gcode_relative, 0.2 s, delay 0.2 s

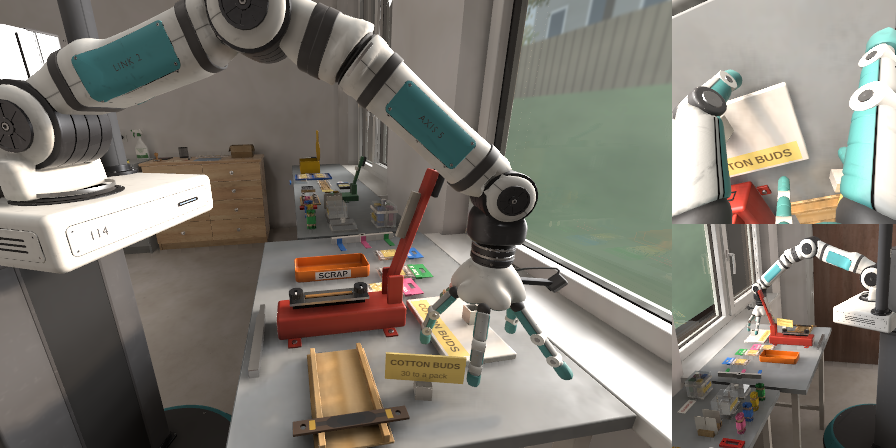R 714 111 29, -1 0 -100, -75 -66 1, 152, tips 0 -84 147, 113 -37 129, 50 68 147, -50 68 147, -113 -36 129. Base. Camera 598 -365 386, -24 92 -32, 97 25 -2

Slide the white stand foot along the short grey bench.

G91 G1 X0.5 Y0.0 Z-4.8 A0.2 B-0.6 C0.0 S139.1
M100 (thumb) 0.0 8.1 0.0
M100 (middle) -4.4 -5.4 0.0
M100 (ring) 4.9 -5.9 -0.1
